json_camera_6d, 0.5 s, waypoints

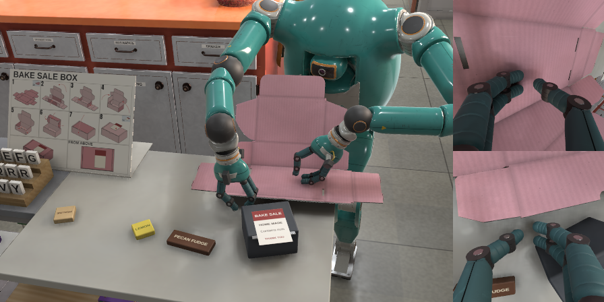R 36 142 1234, 21 84 51, 93 -2 -37, 13, tips 0 -16 146, 12 14 146, -12 14 146. L 214 67 1353, -54 64 56, -82 -55 -16, 13, tips 0 15 145, 12 -15 147, -12 -15 147. Base. Camera 1600, -5 -83 -55
{"right": {"position": [0.036, 0.142, 1.234], "rotation": [0.298, -0.548, 0.782, 0.931, -0.015, -0.365], "gripper": 0.013, "thumb": [0.000, -0.016, 0.146], "index": [0.012, 0.014, 0.146], "middle": [-0.012, 0.014, 0.146]}, "left": {"position": [0.214, 0.067, 1.353], "rotation": [-0.205, 0.540, -0.816, -0.818, -0.552, -0.159], "gripper": 0.013, "thumb": [0.000, 0.015, 0.145], "index": [0.012, -0.015, 0.147], "middle": [-0.012, -0.015, 0.147]}, "base": [0.000, 0.000, 0.000]}

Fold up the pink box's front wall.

{"right": {"position": [0.057, 0.132, 1.258], "rotation": [0.302, -0.572, 0.762, 0.909, -0.068, -0.411], "gripper": 0.013, "thumb": [0.000, -0.016, 0.146], "index": [0.012, 0.014, 0.146], "middle": [-0.012, 0.015, 0.146]}, "left": {"position": [0.217, 0.078, 1.360], "rotation": [-0.205, 0.548, -0.811, -0.826, -0.542, -0.158], "gripper": 0.031, "thumb": [0.000, 0.015, 0.146], "index": [0.012, -0.031, 0.150], "middle": [-0.012, -0.034, 0.151]}, "base": [0.000, 0.000, 0.000]}
